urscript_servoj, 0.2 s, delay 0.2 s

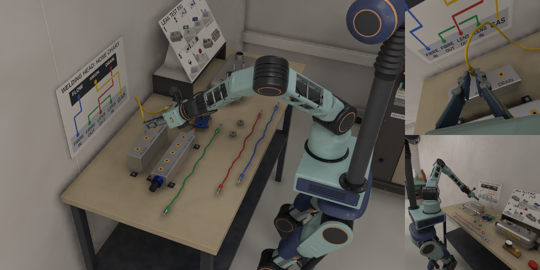R joints -58 48 -55 119 -22 -27 66, 665 98 158, 82 -1 -57, -9 -99 -11, 14. Torso joints 369. Base. Camera -36 1266 1204, 30 -72 -63, -92 -39 0
servoj([-1.0137, 0.8334, -0.9515, 2.0829, -0.3766, -0.4714, 1.1479])
rq_move(230)
set_torso([0.369])
set_base([0.000, 0.000, 0.0000])

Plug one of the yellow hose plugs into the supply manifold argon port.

servoj([-1.0303, 0.9025, -0.9595, 2.0952, -0.3050, -0.5229, 1.1329])
rq_move(255)
